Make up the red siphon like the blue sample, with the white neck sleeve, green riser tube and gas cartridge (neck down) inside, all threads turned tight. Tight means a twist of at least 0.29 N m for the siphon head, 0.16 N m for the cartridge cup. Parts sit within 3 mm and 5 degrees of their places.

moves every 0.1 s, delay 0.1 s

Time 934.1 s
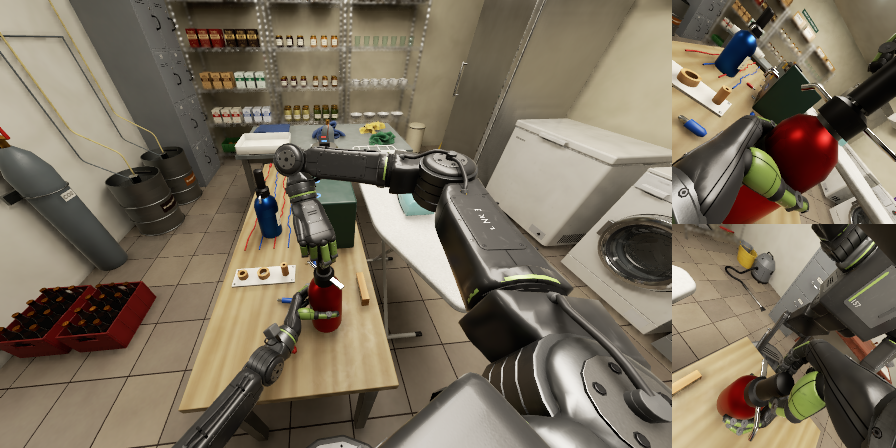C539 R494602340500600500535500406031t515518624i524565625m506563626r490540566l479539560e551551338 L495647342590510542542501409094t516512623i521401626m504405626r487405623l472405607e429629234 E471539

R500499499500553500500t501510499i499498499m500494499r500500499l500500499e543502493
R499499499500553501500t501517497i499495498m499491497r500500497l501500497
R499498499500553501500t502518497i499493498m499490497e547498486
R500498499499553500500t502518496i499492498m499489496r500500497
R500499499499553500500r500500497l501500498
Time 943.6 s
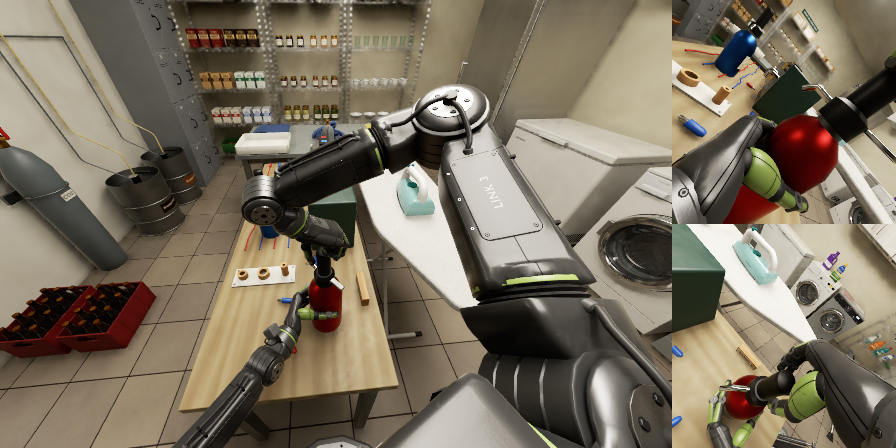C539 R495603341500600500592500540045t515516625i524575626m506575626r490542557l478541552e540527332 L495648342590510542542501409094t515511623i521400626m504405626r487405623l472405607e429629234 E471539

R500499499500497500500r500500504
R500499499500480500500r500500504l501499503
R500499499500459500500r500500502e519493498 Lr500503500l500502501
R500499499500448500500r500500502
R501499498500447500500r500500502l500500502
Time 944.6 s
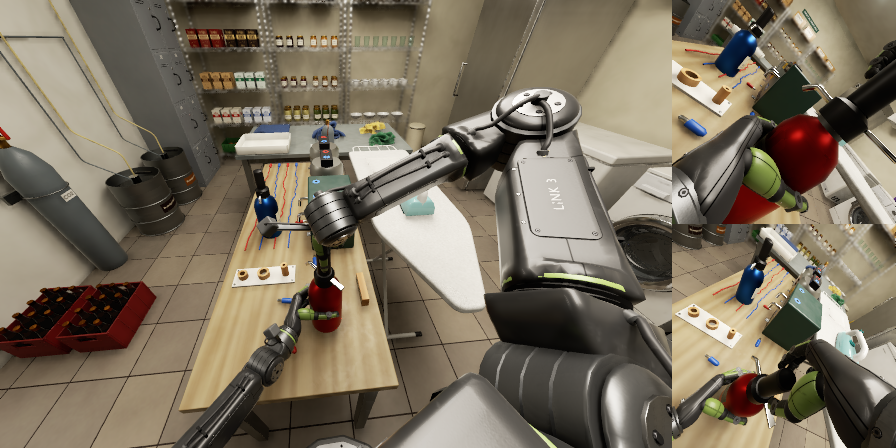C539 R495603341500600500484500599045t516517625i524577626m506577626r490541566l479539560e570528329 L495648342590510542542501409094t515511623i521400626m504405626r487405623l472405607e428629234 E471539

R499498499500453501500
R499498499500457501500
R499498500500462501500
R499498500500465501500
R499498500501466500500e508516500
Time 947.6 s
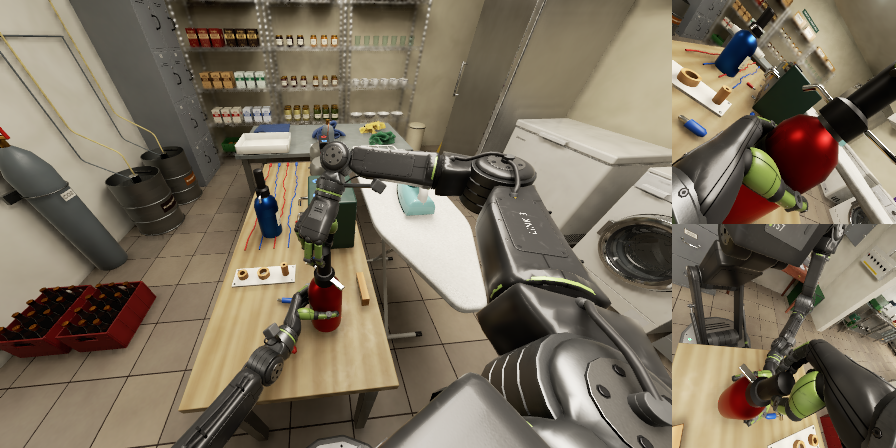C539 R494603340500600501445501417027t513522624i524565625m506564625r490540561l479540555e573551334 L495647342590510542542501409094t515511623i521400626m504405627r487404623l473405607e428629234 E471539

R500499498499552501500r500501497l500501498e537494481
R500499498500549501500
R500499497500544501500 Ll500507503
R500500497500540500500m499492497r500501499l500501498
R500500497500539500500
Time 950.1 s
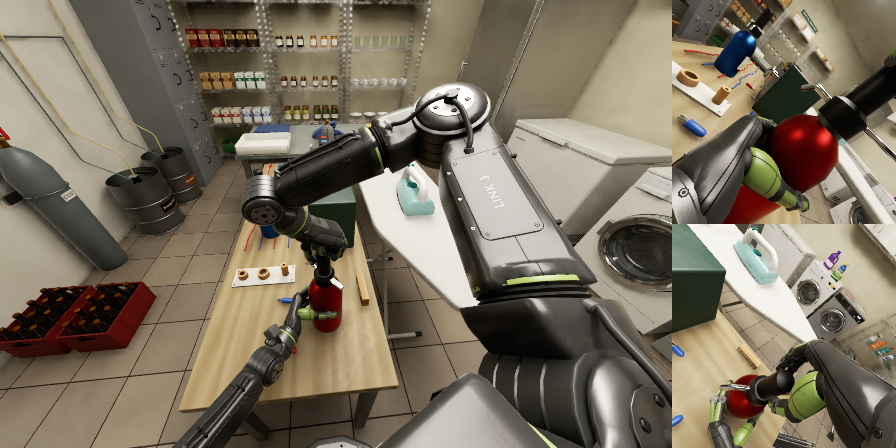C539 R494603341500600500592500540039t515518624i524572626m505570625r490543557l478541551e540527332 L495648342590510542542501409092t516511623i520402625m504405626r487404623l472405607e428629234 E471539

R500499500500496500500t500502500r500499504l500499503e500496498
R500499500500478500500r500501503l500500503 Lt495470504l501504501
R500499499500459500500i500499500r500500502l500500502
R500499498500450500500r500500502
R500499499500448500500e536496497 Lt494469504r500503500l501505502
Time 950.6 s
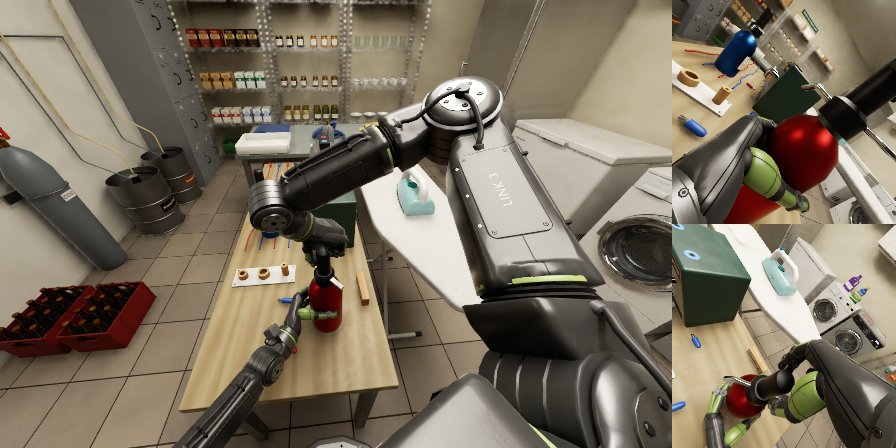C539 R495603341500600500575500567045t515517624i524577626m506576625r490542563l478540557e545525331 L495648342590510542542501409093t516512623i520402625m504405626r488405623l473405607e429629234 E471539

R500500499500448500500r500500501l501500501
R500500499500448500500r500499501
R499499498500448500500l501500501 Lm501517499r500504501l500504501
R499499498500448500500r500499501
R499499499500450500500
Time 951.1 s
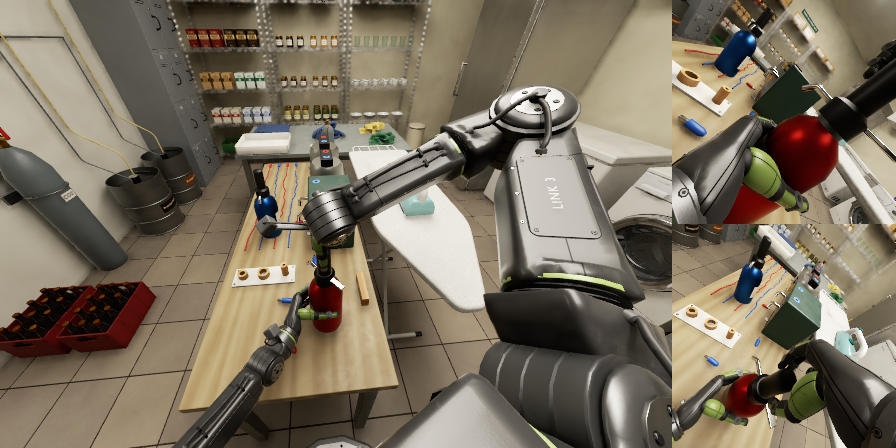C539 R494603341500600499486501599044t515517624i524576626m506576625r490541565l479540559e569528329 L495648342590510542542501409093t515512623i521402625m504405627r488405623l473405607e428629234 E471539

R499499499500453501500 Lm500517498r500502500l500505502
R499498500500457501500
R499499500500461501500
R499499500500464500500
R499499500500465500500e508514499
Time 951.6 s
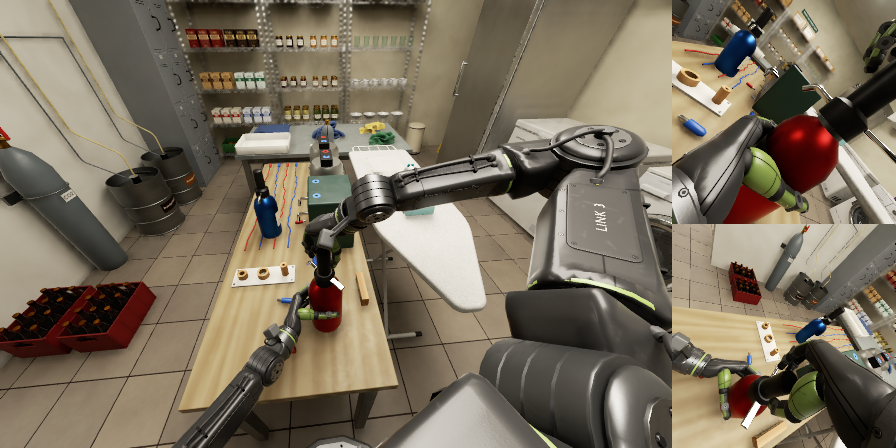C539 R494603341501600500416500555044t515517624i524576626m506576625r490540566l479540559e588537323 L495648342590510542542501409093t515512623i521403625m504405627r488404623l473405607e428629234 E471539

R499498500500465501500e503521503
R499498500500465501500e500525506
R500499499500461500500e493527510
R500499498501456500500e483525514
R499499498501453500500
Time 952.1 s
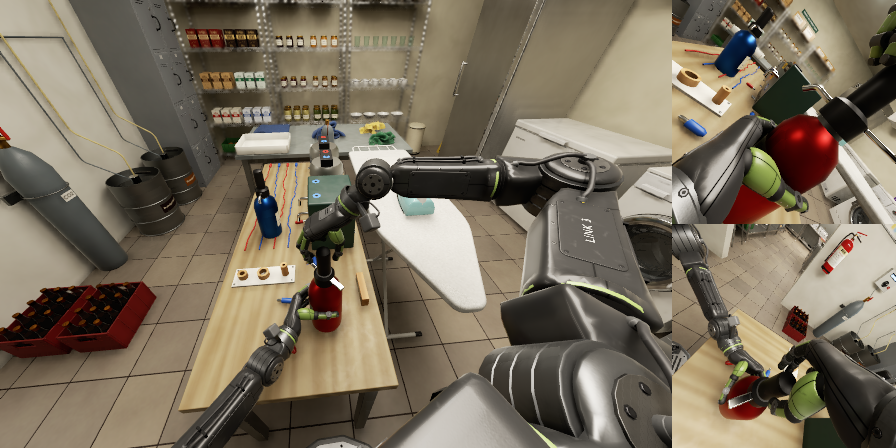C539 R494603341501600500400501491044t515517624i524576626m506576625r490540566l479540559e589548325 L495648342590510542542501409093t515512623i521403625m504405627r488404623l473405607e428629234 E471539

R498499499500450500500
R498498499500448500500e460501518
R499499499501447500500t500501500i500498500m500499500
R500499499501448500500t500505500i500494500m500495500
R500499499500448500500e454498511
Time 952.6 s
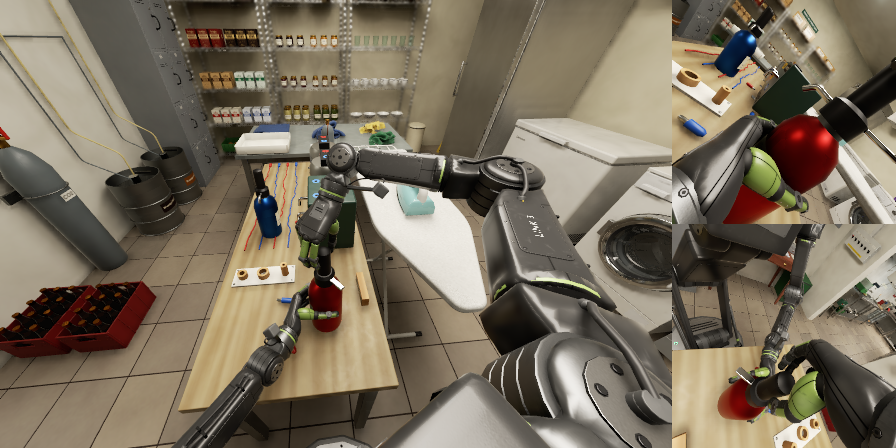C539 R494603341500600500448500414044t515517624i524576626m506576625r490540566l479540559e571552334 L495647342590510542542501409093t515512623i521403625m504405627r488404623l473405607e428629234 E471539

R500499499501448500500t500505500i500494500m500495500
R500499499501448499500t500504500i500494500m500495500e458496505
R500500499501461499500t500504500i500494500m500495500e470493502
R500499499501482499500t499499500i500499500m500495500
Rm500495500
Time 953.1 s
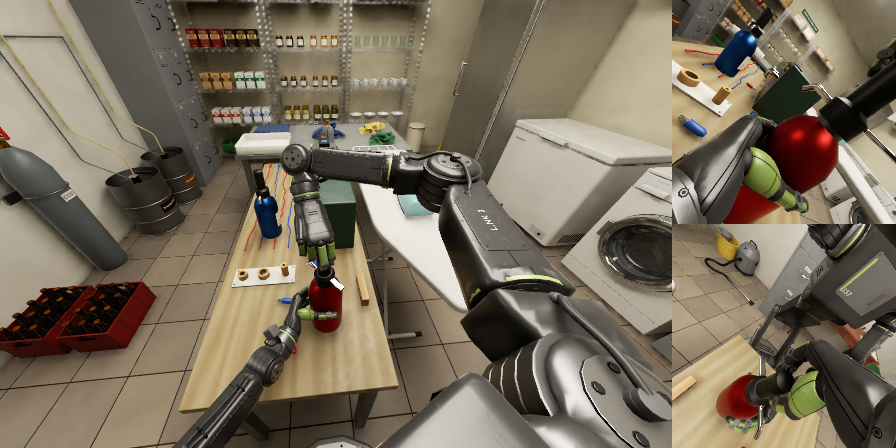C539 R494603341500600499535499406031t516522625i524568626m506568625r490540566l479540559e550551338 L495648342590510542542501409093t515512623i521403625m504405627r488404623l473405607e429629234 E470539

Rt499502499i500497499m499500500
Rt501514497i499491498m500496498r500500499l500500499 Lt494469503i501506501r499504500l500504501
Rt502523495i499488497m500493497r500500497l500500497
R499499499501513500500t502522495m500491497e508495499
R499499499500534500500i498488497m500491497r500500497 Li500506502l500506502
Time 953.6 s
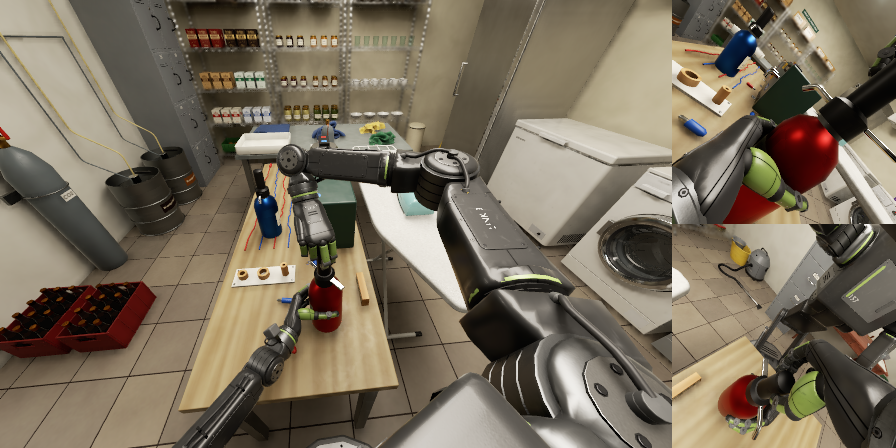C539 R494603341500600500538500408028t516524624i524567626m506566625r490540565l479540558e549551338 L495647342590510542542501409092t515510623i521403625m504405627r487405623l473405607e429629234 E471539

R500500499500548500500t502519495r500500497l501501498
R500500499500551501500t503521494i498487496m499490496l501501498
R500499499500551501500t504524493i498486496m499489496r500500497l501501498
R499499498500551500500t504527491i497484495m499487495r500501497l500500498e545500487
R499500498500552500500t504528491i497484495l500500498
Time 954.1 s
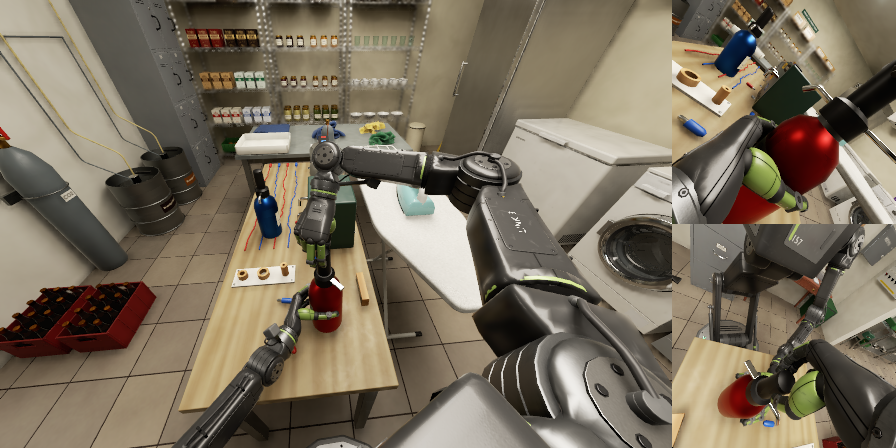C539 R494603341500600500459501409026t515525624i525566626m506566625r490540561l479541555e568552335 L495648342590510542542501409092t515511623i521402626m504406627r487405623l472406607e428629234 E471539

R499500499500552501500r500501497l500500498
R499500499499549501500l500501498e536497482 Lr501504500
R499500498499545501500
R499500498500543500500t505528490r500501499l500501499
R498500499500541500500
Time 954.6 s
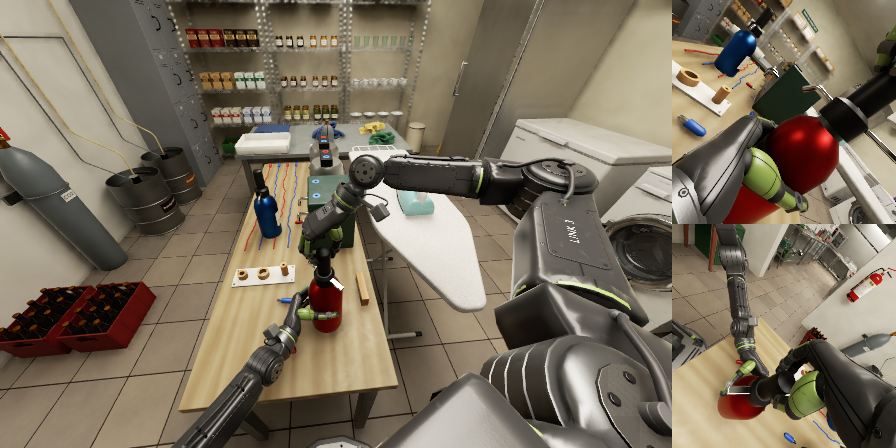C539 R494603341500600500403500477026t514524624i524566626m505565625r490541557l478541552e587550326 L495647342590510542542501409092t515511623i521402626m504406627r487406623l472406607e428629234 E471539

R498500498500539500500
R499501498500538500500t505528491r499502499e503492497
R500501498500538500500e496499502
R500501498499538499500e489509508
R500502499499543499500
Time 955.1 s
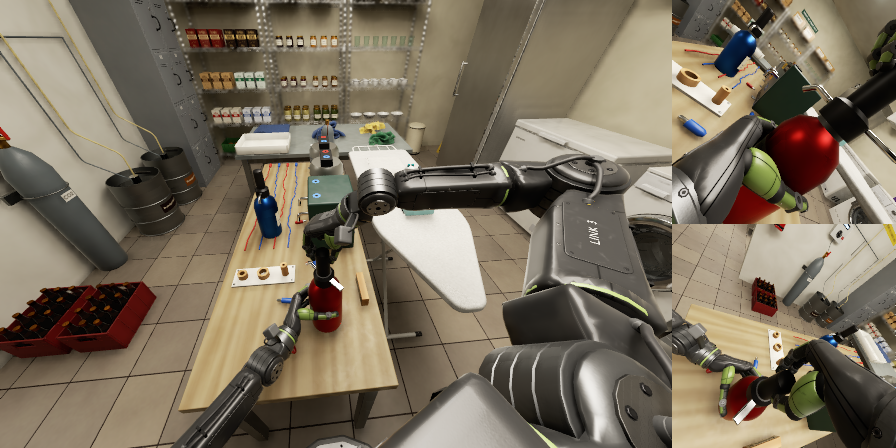C539 R494603341500600500413500549026t514525624i524566626m505565625r490543556l478542551e591548324 L495648342590510542542501409092t515511623i521402626m504406627r487406623l473406608e428629234 E471539

R500502499500547499500
R499501499501534499500
R499501499501515499500
hold
hold
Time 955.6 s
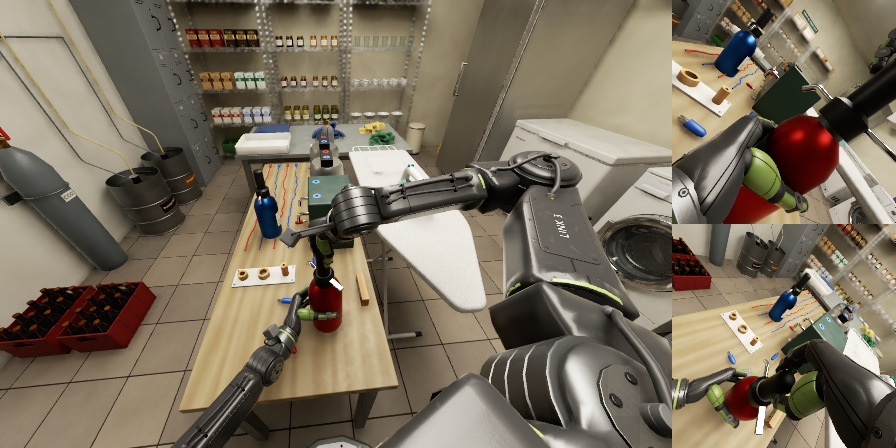C539 R494603341499600501457499590026t515525624i524566626m505565625r489543556l478542551e581548330 L495648342590509542542501409092t515511623i521402626m504406627r487406623l473406608e428629235 E471539

R500501499499512499500
R500501499499524499500
R499501498500528498500
R499501499500528498500
R499501499500529499500t506528491i497484495
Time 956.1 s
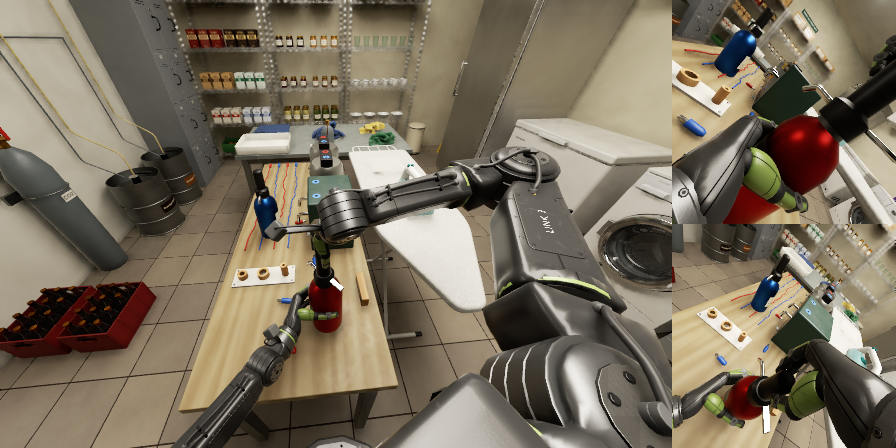C539 R494603341499600500483500599026t515525624i524566626m505565625r489543556l478542551e573547333 L495648342590509542542501409092t515511623i521402626m504406627r487406623l473406608e428629234 E471539

R500501499500529499500
R500501498500529498500e469488505
R500501498499528498500e471476501
R500501499500524499500e474477498
R500501499500519499500e481482498
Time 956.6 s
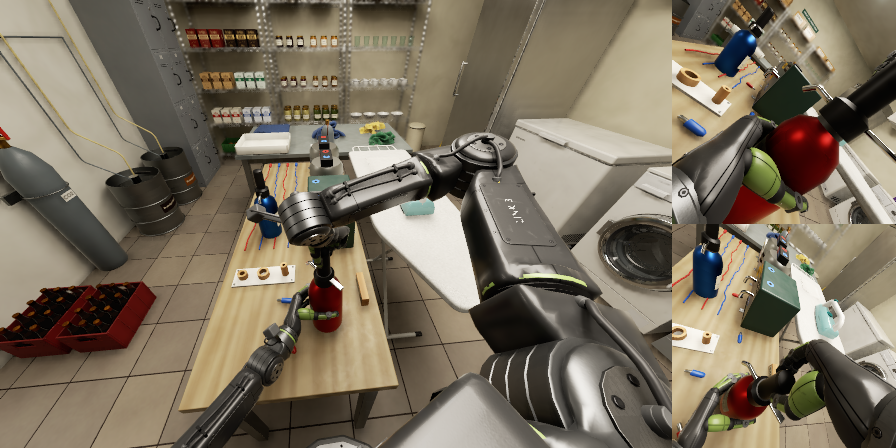C539 R494603341499600500535500594026t516525624i523566626m505565625r489543556l478542551e558542336 L495647342590509542542501409092t515511623i521402626m504406627r487406623l473406608e428629234 E471539

R500501499499515499500e484484497
R500501499499512499500e486487497
R500500499500510499500e490491498
R499500499500508499500e491493498
hold
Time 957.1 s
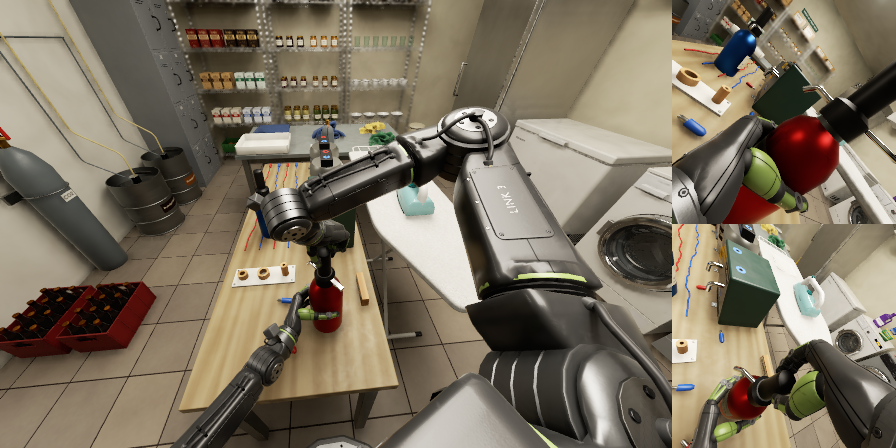C539 R494603341499600501558500582026t513525624i523566626m505565625r489543556l478542551e551534335 L495648342590510542542501409092t515511623i521402626m504407627r487406623l473406608e428629235 E471539

Rt509528491
hold
hold
R500500499499507499500e492494498
R500500499500512499500t510528491e488490497
R499500499500511499500
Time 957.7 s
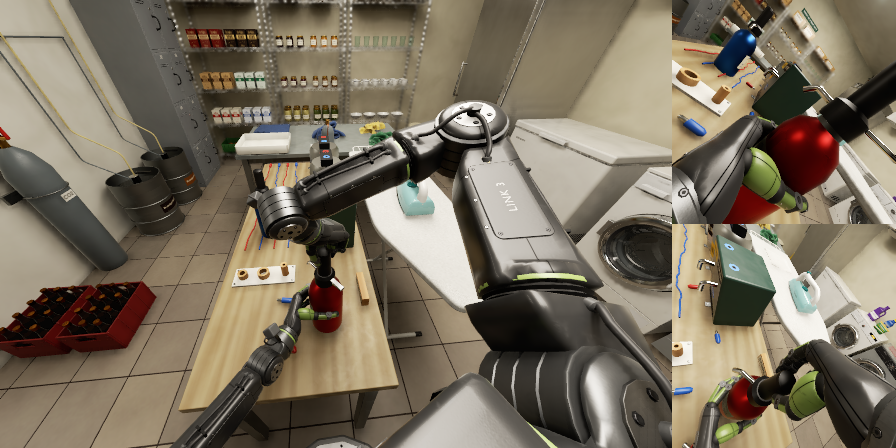C539 R494603341500600500563500578026t513525624i524566626m505565625r489543556l478542551e549531334 L495647342591510541542501409092t515511623i521402626m504407627r487406623l473407608e428629235 E471539

R499500499500508499500
R500500499500505499500
Rt512528490i497484494m500487494
hold
R499500499499501500500 Lt494468503m500515498l500503501
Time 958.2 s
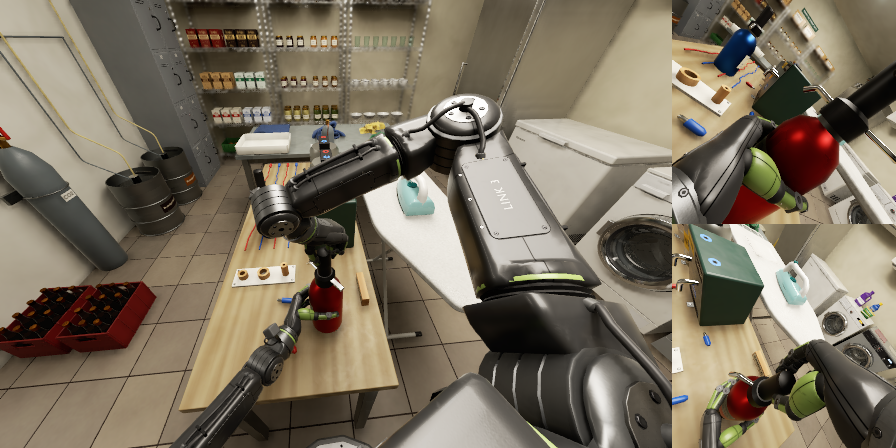C539 R494603341500600501572499570026t513525624i524565626m506565625r489543556l478542551e546530333 L495648342591510541541501409092t515511623i521402626m504407627r487406623l473407608e428628235 E471539

hold
R499500499500502499500
R500500499500506499500e494498499
R500500499500511499500e490493497
R499500499500511500500
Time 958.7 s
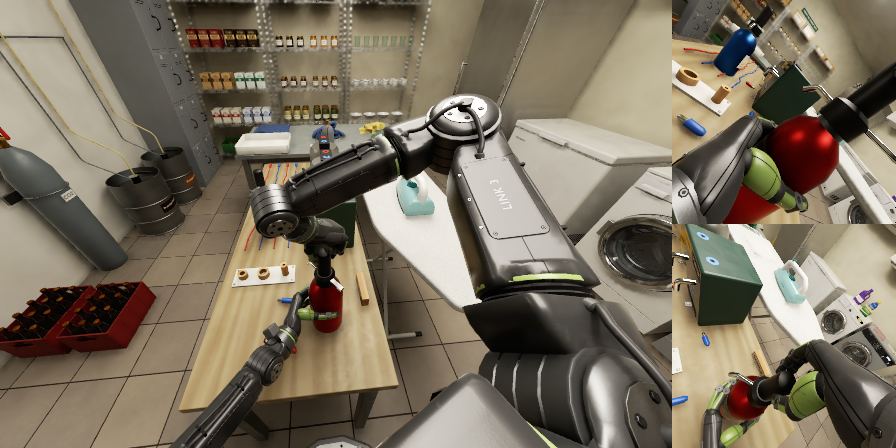C539 R494603341500600500574500568026t513524624i523565625m506565625r489543556l478542551e546529333 L495647342591509541541500409092t515511623i521402626m504407627r487406623l473406608e428628235 E471539

R499500499500509500500e492494497
Rt512529490i498484495m500488495
hold
hold
R499500499499494499500
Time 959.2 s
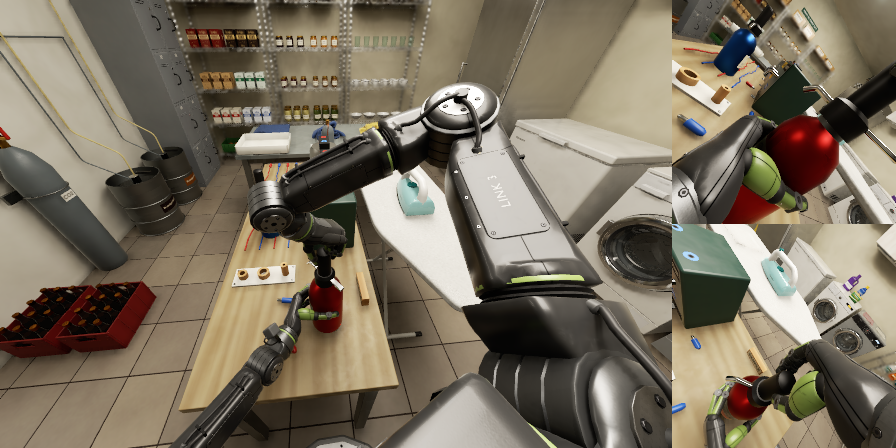C539 R494603341500600501581500559026t513524624i524565625m506565625r489543556l478542551e543527332 L495647342591509541541500409092t515510623i521402626m504406627r487406623l473406607e428628235 E471539

R499500499499488499500t510522494i498487496m500491496 Lt495476504i500505501m500512499r500503500l500502501
R499500499500491499500t503508499i499496499m500497499 Lt498492502i500502500m500504500r500501500l500501500
Rt498499500i500501500m500501500 Lt500501499i500499500m500499500r500499500l500499500
Rt497497500i500503500m500504500 Lt500502498i500498500m500497500r500497500l500497499
Rt498496499i500505500m500505500 Lt499504497i500496499m500495500r500495500l500496498
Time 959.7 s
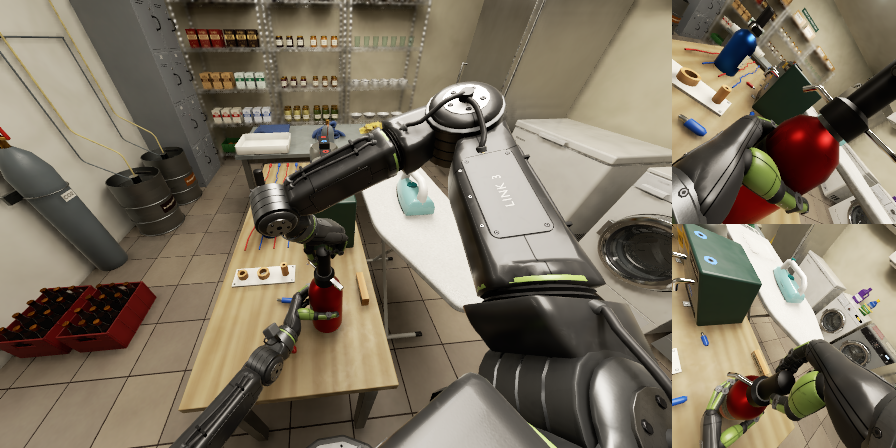C539 R494603341500600500573500568028t515523624i524566626m506566625r489543556l478542551e545526332 L495647342590510541542500409095t516513622i521401626m504406627r487405622l473406607e428629235 E471539

Rt500489500i500514500m500514501r500498504l501498503 Lt499511494i500485493m500480495r500483496l499484491
R500498498500500500500t501492500i500511500m500514500r500499503l500499503 Lt498511495m500483494
Rt501495500m500509500r500498507l501498506 Lt500504498m500486494r500487495
Rt501500500m500502500r500500504l500499504 Lt503499501r500493497l500494496
Rm500498501r500499503l500500503 Lt501497502r500496498
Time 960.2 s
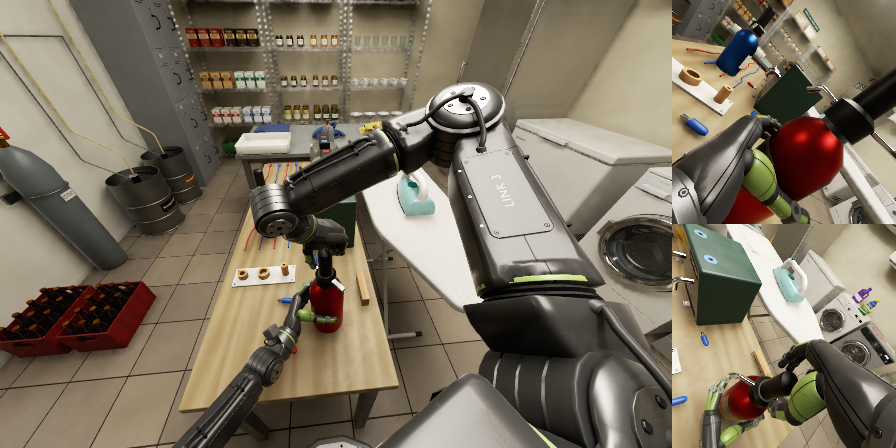C539 R494603341500600500574500568052t514513624i524579626m506581625r490542560l478540554e545526332 L495648342590510542542500409096t514524616i521386619m504387621r487388619l472391599e428629234 E471539

Rr500500502l500500502 Lt500499501
Rm500499500r500500502 Lt501500500
R500498499r500500502l501499502 L499499499t500503498i500493495m500493495r500493494l500495496
R500494499r500500502 L495498496t500512493i500486489m500490492r500486488l497487487
R500488498t500494500i500506500m500506500 L489497493t499514489i500486489m500489491l497488488
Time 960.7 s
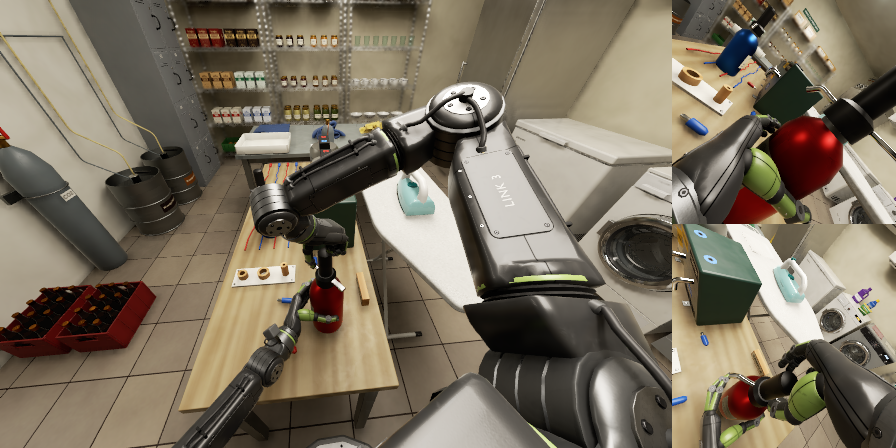C539 R494603341500600500573500568051t515514624i524580626m506579625r490541564l478539559e545526332 L495648342590510542542500409096t516522618i521384618m504383619r487383616l473388597e428629234 E471539

R501481496t500488500i500512500m500512500r500499501 L481495490t499511491m500490492r500491493
R503476492e506485493 L475494487t500504495i500497497m500494495l499496495
R508474485m500507500e508476488 L471494485t500502497
R513476477e511475486 L470493484t500501498
R517478473e513478486 L470493484
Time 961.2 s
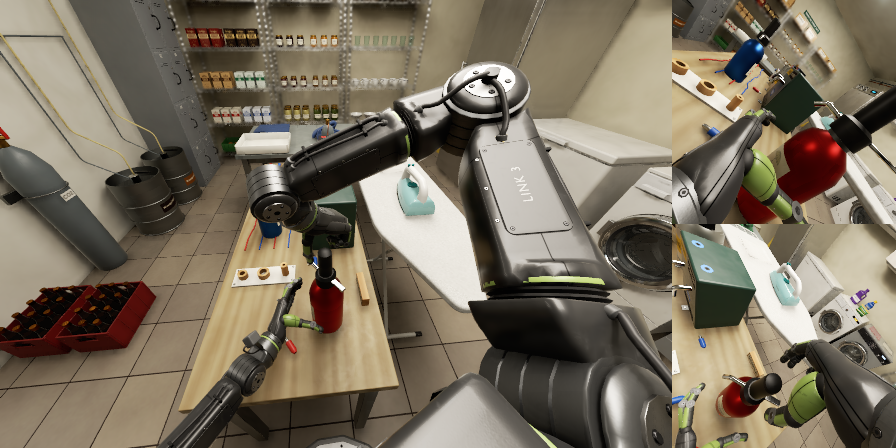C539 R496593338500600500573500568073t515503624i524591626m506591625r490540566l479539560e548519328 L484646337590510542542500409096t515536607i521370607m504370608r487369605l469375584e419627228 E471539

R519479471e513476482 L471493485
R518479471e513474480 L472493486
R517481473e512475478 L473494487
R513485479e510482482 L479494490
R509490486e507491490 L487497492
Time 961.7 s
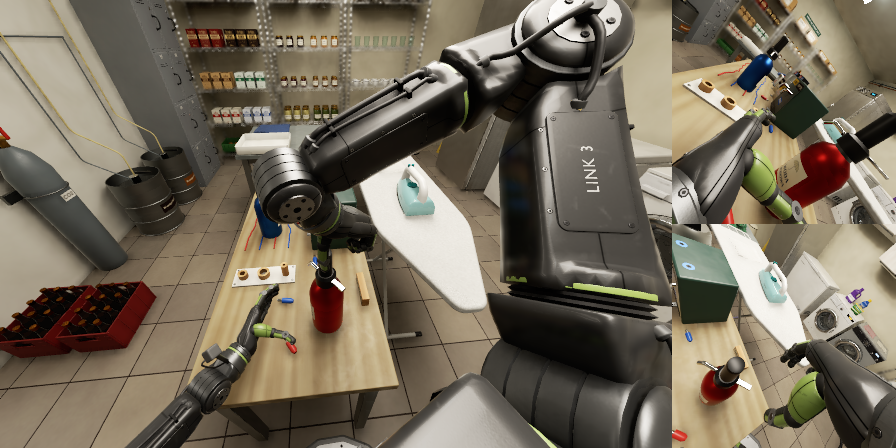C539 R506582324500600501573500568074t515502624i524591626m506592625r490540566l479539560e556506318 L468643329590510542542500409096t515536606i521370607m504370608r487369605l469375583e404620222 E471539

R504495493 L494498496
hold
R501499499
hold
hold
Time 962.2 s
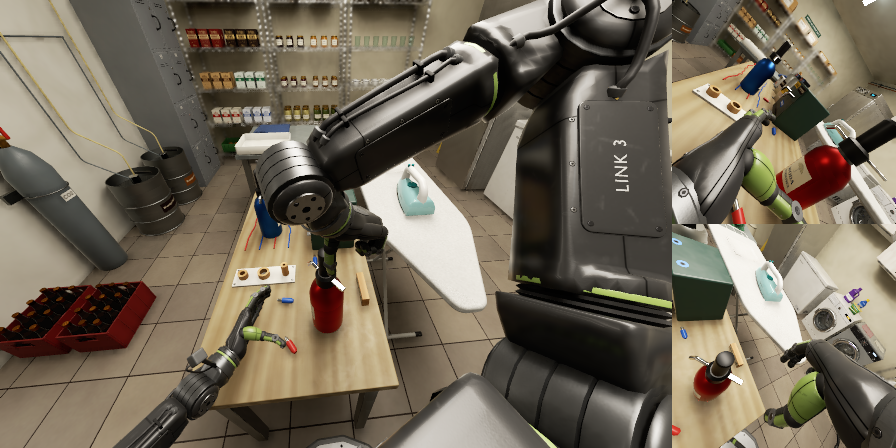C539 R508580320500600500573500568074t515502624i524591626m506592625r490540566l479539560e558503315 L465642328590510542542500409096t515536606i521370607m504370608r487369605l469375583e401618220 E471539

R500499499
hold
hold
hold
hold
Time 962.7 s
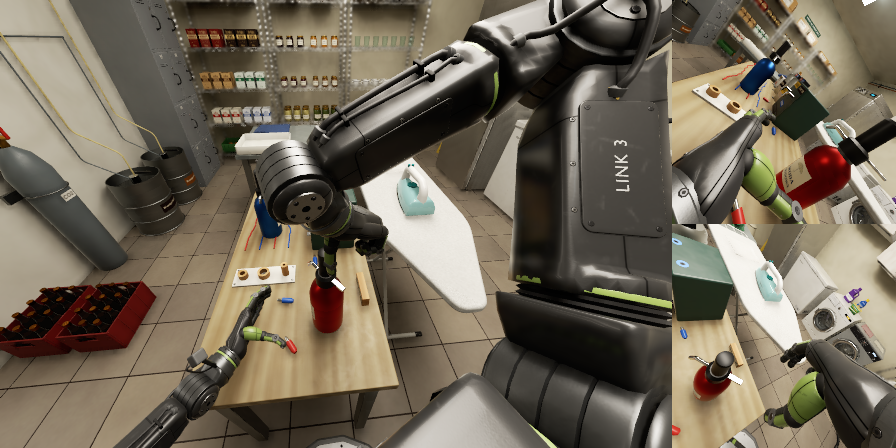C539 R508579320500600500573500568074t515502624i524591626m506592625r490540566l479539560e558503315 L465642328590510542542500409096t515536606i521370607m504370608r487369605l469375583e401618220 E471539

hold
hold
hold
hold
hold
